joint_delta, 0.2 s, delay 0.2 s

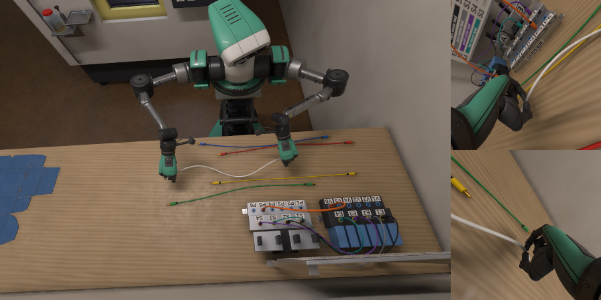R joints 124 67 -104 101 -113 65 -151, 618 -344 59, 6 -26 -96, 99 12 4, 0, tips 18 38 107, 20 54 108, 7 44 64, -9 41 57, -21 41 52. L joints 124 49 -101 112 64 -86 63, 563 193 62, -2 26 -97, -100 -8 0, 0, tips 18 -37 107, 19 -53 109, 6 -44 64, -10 -41 57, -21 -41 52. Torso joints 157. Base. Camera 968 -60 1003, -45 -3 -89, 3 100 -5

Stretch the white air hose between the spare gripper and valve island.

R515542564529654516574501t502518489i503483488m500500499r499502499l500500500 L485554591497601593523500t501488493i503511493m500500499r500498499l500500500 B500500500
